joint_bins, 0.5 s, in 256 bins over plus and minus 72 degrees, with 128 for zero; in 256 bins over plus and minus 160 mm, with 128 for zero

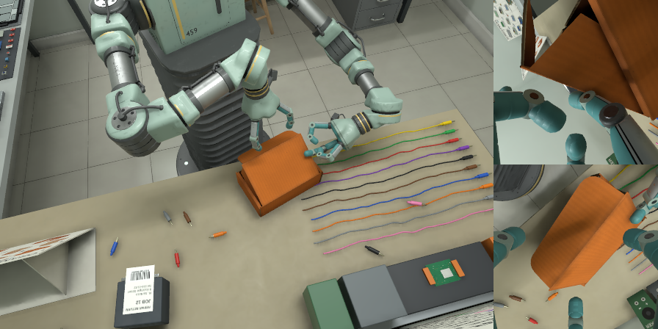R joints 87 18 -80 112 122 -115 126, 435 -1 221, 10 10 -99, 99 10 11, 106, tips 0 -63 147, 52 30 147, -51 30 147. L joints 45 28 -36 71 142 -105 -43, 518 91 130, -19 -89 -40, 2 41 -91, 9, tips 0 0 147, 16 -10 108, -16 -9 108. Torso joints 403. Base. Camera 875 -270 944, -45 20 -87, 51 86 -7

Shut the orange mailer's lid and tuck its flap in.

127 119 121 118 122 128 134 148 128 136 128 124 125 128 132 125 128 128 128 128 128 128 128 128 19 128 128 128 128 128 128 128 128 128 128 128 128 128
